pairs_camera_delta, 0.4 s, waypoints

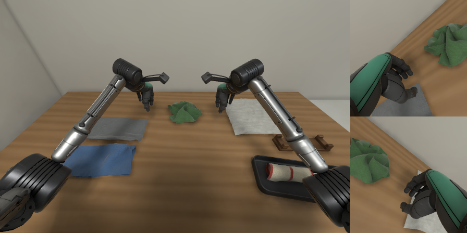R 186 -38 586, 1 76 65, 7 -65 76, 22, tips 15 28 124, 21 65 125, 4 65 126, -13 65 122, -28 67 109. L -113 -47 607, 0 76 65, -7 65 -76, 28, tips 15 -25 124, 21 -68 125, 4 -68 125, -13 -69 121, -28 -71 109. Base. Head 0 35. Camera 1336, 0 -76 -65

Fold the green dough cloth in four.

R: position x=+0 y=+0 z=+0 grip=-1 thumb thumb_x=+0 thumb_y=+0 thumb_z=+0 index index_x=+0 index_y=-1 index_z=+0 middle middle_x=+0 middle_y=+0 middle_z=+0 ring ring_x=+0 ring_y=+0 ring_z=+0 little little_x=+0 little_y=+0 little_z=+0 | L: position x=+93 y=+24 z=+76 rotation rx=+1.1 ry=+0.0 rz=+0.0 grip=+1 thumb thumb_x=+0 thumb_y=+1 thumb_z=+0 index index_x=+0 index_y=-1 index_z=+0 middle middle_x=+0 middle_y=+0 middle_z=+0 ring ring_x=+0 ring_y=+0 ring_z=+0 little little_x=+0 little_y=-1 little_z=+0 | base forward=+0 left=+0 turn_left=+0.0 | head pan=+0.1 tilt=+0.0
